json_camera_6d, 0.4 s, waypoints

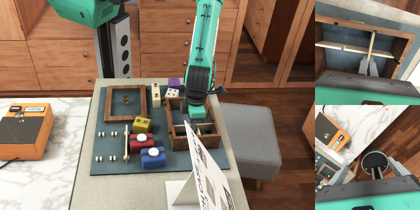R -581 -276 986, -1 75 66, -84 -36 40, 110. L 120 77 1048, -2 75 66, 10 66 -75, 4. Base. Camera 796, 1 -75 -66
{"right": {"position": [-0.581, -0.276, 0.986], "rotation": [-0.539, 0.551, -0.637, -0.843, -0.364, 0.397], "gripper": 0.110}, "left": {"position": [0.120, 0.077, 1.048], "rotation": [0.995, -0.054, 0.087, 0.101, 0.659, -0.745], "gripper": 0.004}, "base": [0.000, 0.000, 0.000]}

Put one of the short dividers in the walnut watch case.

{"right": {"position": [-0.582, -0.277, 0.986], "rotation": [-0.539, 0.550, -0.638, -0.842, -0.363, 0.398], "gripper": 0.110}, "left": {"position": [0.120, 0.086, 1.057], "rotation": [0.995, -0.054, 0.087, 0.101, 0.658, -0.746], "gripper": 0.000}, "base": [0.000, 0.000, 0.000]}
